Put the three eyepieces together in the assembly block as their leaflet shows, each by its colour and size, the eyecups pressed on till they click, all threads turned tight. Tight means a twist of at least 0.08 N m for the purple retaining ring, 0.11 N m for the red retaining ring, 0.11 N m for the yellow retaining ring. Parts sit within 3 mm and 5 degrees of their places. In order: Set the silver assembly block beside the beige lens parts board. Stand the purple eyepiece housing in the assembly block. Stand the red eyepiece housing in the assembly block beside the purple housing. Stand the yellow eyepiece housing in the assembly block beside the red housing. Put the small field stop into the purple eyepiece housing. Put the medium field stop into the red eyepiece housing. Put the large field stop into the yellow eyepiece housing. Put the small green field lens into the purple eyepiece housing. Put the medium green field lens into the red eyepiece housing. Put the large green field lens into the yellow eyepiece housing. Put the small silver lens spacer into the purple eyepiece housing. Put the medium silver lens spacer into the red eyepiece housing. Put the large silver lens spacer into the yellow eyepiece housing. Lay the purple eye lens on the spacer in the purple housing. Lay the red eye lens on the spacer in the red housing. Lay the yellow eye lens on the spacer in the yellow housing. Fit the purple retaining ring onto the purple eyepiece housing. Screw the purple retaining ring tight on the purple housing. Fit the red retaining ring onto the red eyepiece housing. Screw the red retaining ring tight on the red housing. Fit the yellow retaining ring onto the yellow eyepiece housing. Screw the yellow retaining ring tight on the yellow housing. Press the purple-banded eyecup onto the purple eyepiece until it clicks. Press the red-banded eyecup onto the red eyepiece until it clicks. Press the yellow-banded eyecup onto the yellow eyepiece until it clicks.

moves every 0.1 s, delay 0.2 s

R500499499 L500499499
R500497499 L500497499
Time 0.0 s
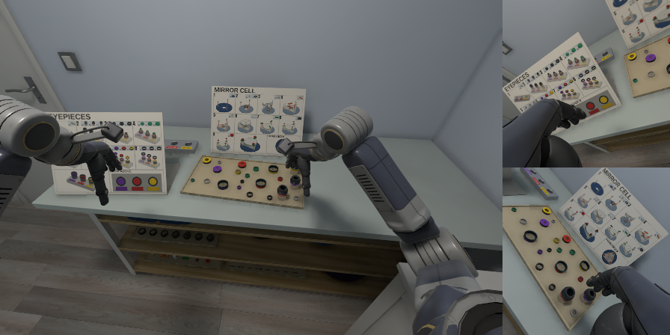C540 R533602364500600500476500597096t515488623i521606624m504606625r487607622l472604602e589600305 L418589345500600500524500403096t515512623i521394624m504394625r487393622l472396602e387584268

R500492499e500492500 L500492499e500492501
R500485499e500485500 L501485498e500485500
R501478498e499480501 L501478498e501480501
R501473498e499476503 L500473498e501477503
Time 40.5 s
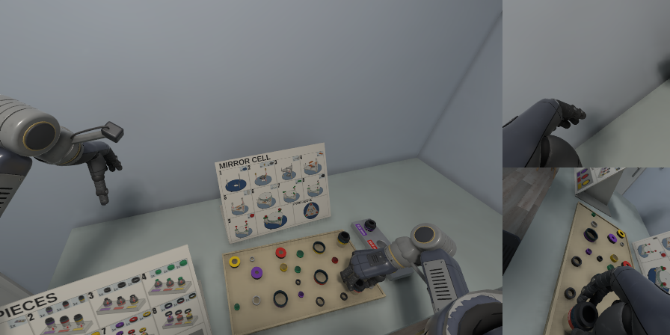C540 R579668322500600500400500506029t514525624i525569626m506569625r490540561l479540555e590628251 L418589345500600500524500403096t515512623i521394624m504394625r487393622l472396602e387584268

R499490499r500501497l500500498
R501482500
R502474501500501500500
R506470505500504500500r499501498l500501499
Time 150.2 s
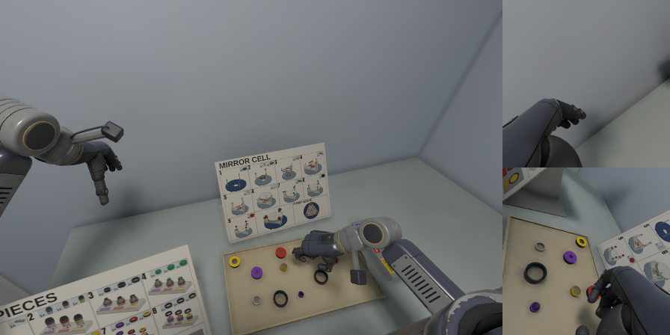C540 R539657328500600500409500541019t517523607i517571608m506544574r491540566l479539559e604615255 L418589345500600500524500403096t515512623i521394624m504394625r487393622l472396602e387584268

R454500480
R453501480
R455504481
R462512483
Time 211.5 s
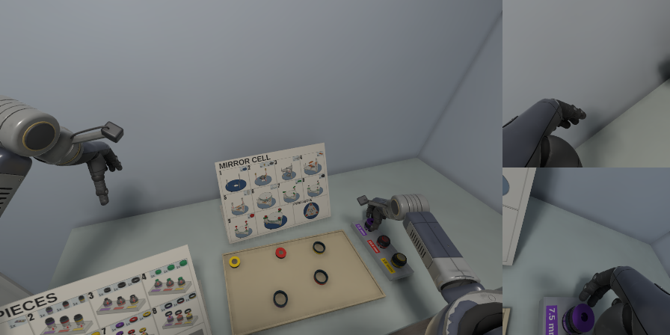C540 R610664375500600499515500599042t515518624i524575625m507576625r490540566l479539559e603613271 L418589345500600500524500403096t515512623i521394624m504394625r487393622l472396602e387584268

R501498500501460501500
R500498499501459500500
R499498499501462500500
R499498500501465500500
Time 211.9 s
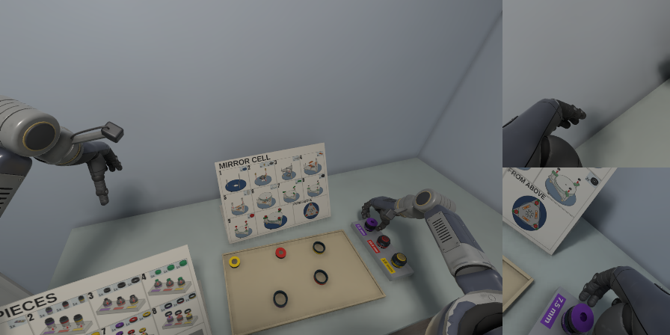C540 R610664375500600499457500590042t515518624i524575625m507576625r490541566l478539560e605607278 L418589345500600500524500403096t515512623i521394624m504394625r487393622l472396602e387584268

R500499499500467500500
R499499499500474500500
R499498499501487500500
hold
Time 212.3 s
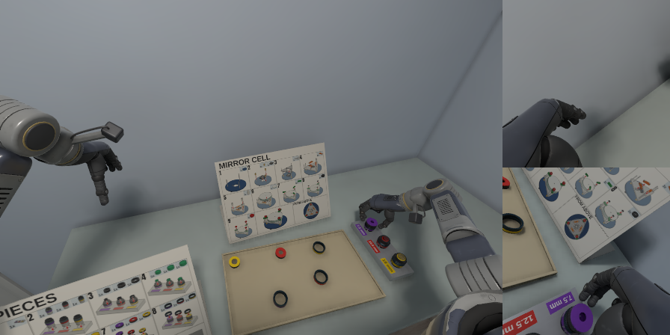C540 R610664375499600500420500560042t515518624i524575625m507576625r490541566l478539560e602598294 L418589345500600500524500403096t515512623i521394624m504394625r487393622l472396602e387584267

hold
hold
hold
Rt500503500i500497500m500497500
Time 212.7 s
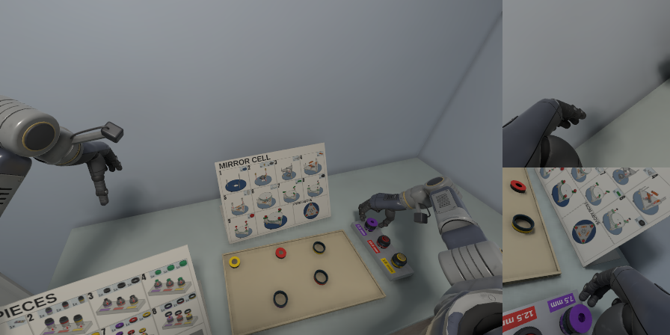C540 R610664375499600501419499558042t515518624i524575625m507576625r490541566l478539560e601597295 L418589345500600500524500403096t515512623i521394624m504394625r487393622l472396602e387584268

Rt500504500i500495500m500495500
Rm500495500
Rt500504500i500495500m500495500
R499499498i500495500m500495500
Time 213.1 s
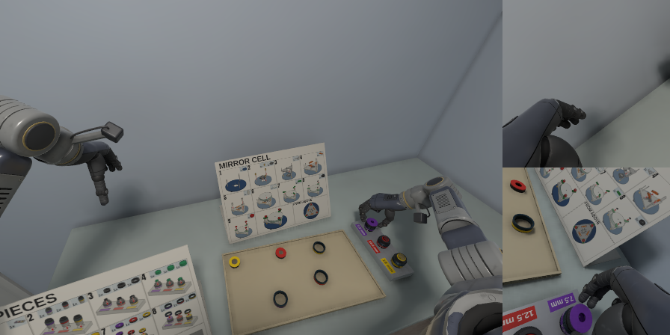C540 R610664375499600500419499558035t515521624i524571625m507572625r490541566l478539560e601597295 L418589345500600500524500403096t515512623i521394624m504394625r487393622l472396602e387584267

Rt500498500m500495500
Rt500500501i499500500m500499500
Rt501507499i499498499m499498499r500500499l501500499
Rt501516497i499495499m499496498r500500497l501500497
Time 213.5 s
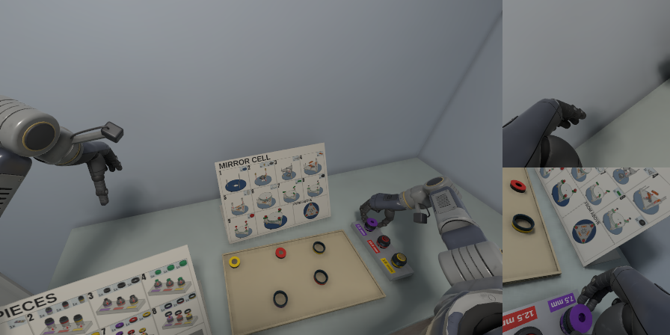C540 R610664375499600501419499558033t515520624i524568625m507568626r490541566l478539560e601597295 L418589345500600500524500403096t515512623i521394624m504394625r487393622l472396602e387584267

Rt502519495i499492498m499493497
Rt501517496r500500497
R499500499t501517496i499490498m500491497r500500497l500500498
R499501499500501500500l500500498
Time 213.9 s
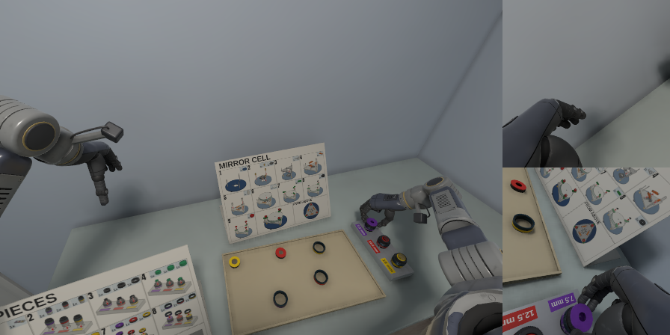C540 R610664375499600500419499558030t515524624i524569625m506568625r490540563l479540557e601597295 L418589345500600500524500403096t515512623i521394624m504394625r487393622l472396602e387584267

R499502499499512500500r500500497l500500498
R500502498499524499500r500500497l500501498e512519466
R500501498500530500500
R499501498500534500500r500501497l500501498
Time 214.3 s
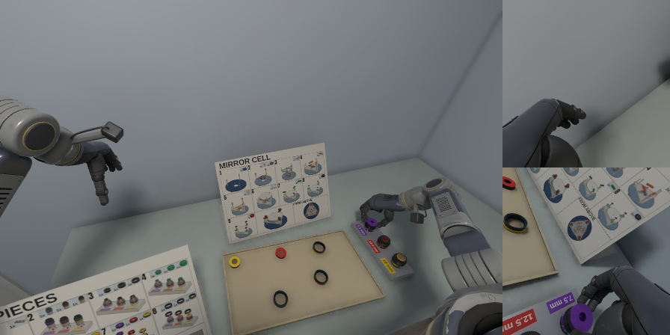C540 R611664375500600499430500572029t515523624i524568625m506567625r491540560l479540555e604601288 L418589345500600500524500403096t515512623i521394624m504394625r487393622l472396602e387584267

R499502498500540500500
R498502498500543500500e488529472
R498501498501543500500m500492498r499501499l500501498
R499501499500543500500
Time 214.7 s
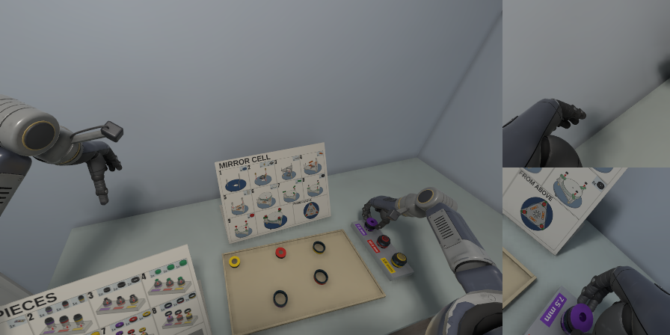C540 R610664375500600500480500598029t514523624i524568625m506568625r491541557l479541553e604611274 L418589345500600500524500403096t515512623i521394624m504394625r487393622l472396602e387584268

R499501499500543500500
R498501499500544499500t504517496r500501499
R499501499500548499500
R499501499500551500500
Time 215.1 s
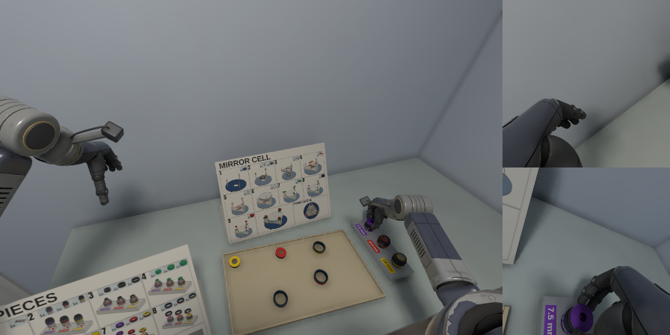C540 R610664375500600500543500590029t513523624i524568625m506568625r490542556l478542551e597619272 L418589345500600500524500403096t515512623i521394624m504394625r487393622l472396602e387584268

R499501499500553500500
R499501499500553499500e483489544
R499501500500553499500
R499501500500553500500
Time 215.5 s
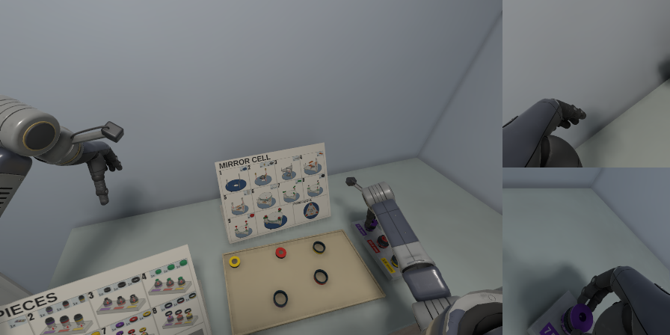C540 R611664375500600500594500534029t515523624i524568625m506568625r490543556l478542551e589618286 L418589345500600500524500403096t515512623i521394624m504394625r487393622l472396602e387584268

R499501499499546500500
R499501499499537500500
R499501499500533500500
R499501499500524500500
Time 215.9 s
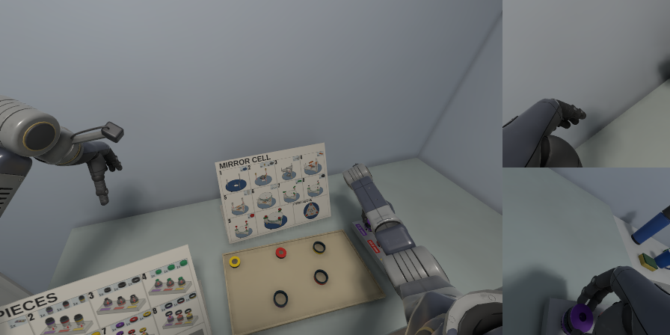C540 R611664375500600500595500468029t514523624i524568625m506568625r490543556l478542551e580608305 L418589345500600500524500403096t515512623i521394624m504394625r487393622l472396602e388584268

R499500499500511500500
hold
R499501499
Rt503516496m500492497
